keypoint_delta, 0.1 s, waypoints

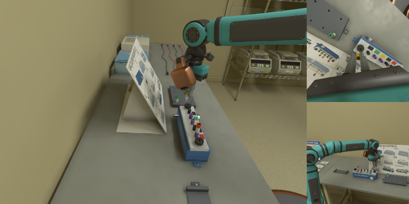R 157 334 642, 0 100 1, 72 1 -69, 14. Base. Camera 468, 3 52 86, 100 -6 0

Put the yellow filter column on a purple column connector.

R504492431512501490492500509 B499501500
